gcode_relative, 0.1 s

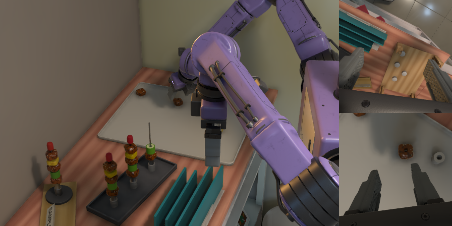R 488 -529 89, 29 -46 -84, -85 -53 0, 48. L 342 165 402, 0 0 -100, 0 100 0, 94. Base. Camera 313 1070 1089, 11 -82 -56, -99 -11 -3

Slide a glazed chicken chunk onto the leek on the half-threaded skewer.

T1 G91 G1 X2.2 Y-8.3 Z-8.3 A0.1 B0.0 C-0.3 S48.0
